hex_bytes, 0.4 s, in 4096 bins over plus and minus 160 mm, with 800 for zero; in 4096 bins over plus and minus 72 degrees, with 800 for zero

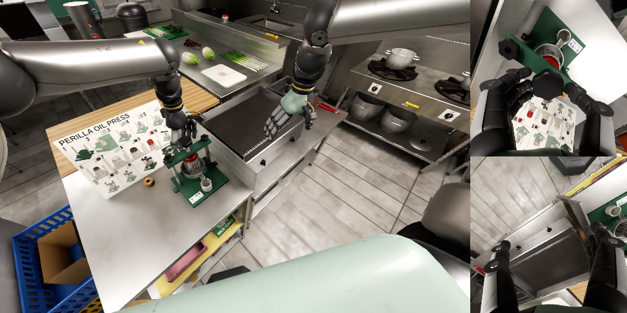R 184 394 440, 0 100 0, -97 0 -24, 126, tips 0 -75 145, 23 74 147, 0 74 147, -23 74 147. L -193 467 457, 0 100 -1, -24 -1 -97, 55, tips 0 37 145, 23 -35 147, 0 -35 147, -23 -35 147. Base. Camera 727, 0 78 63, 100 0 0

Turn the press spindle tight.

8008008008008008000008008008008008008008008008008008008008087FE7FB8008037A1BC580070D7B58008637E680086B7DC8008647E7800800800
